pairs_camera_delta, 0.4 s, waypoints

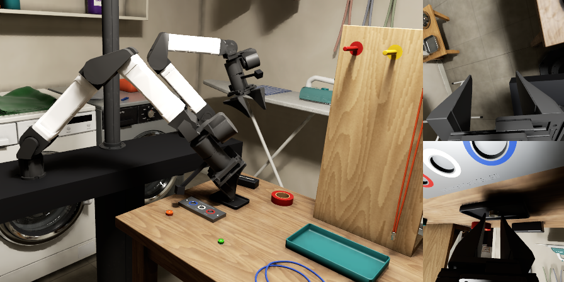R 51 153 1094, 61 66 44, -31 -31 90, 26. L 162 -110 1381, 35 92 20, -78 40 -49, 75. Camera 493, 6 -95 -30

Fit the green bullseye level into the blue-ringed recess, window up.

R: position x=+0 y=-6 z=-2 rotation rx=+0.0 ry=-0.1 rz=+0.5
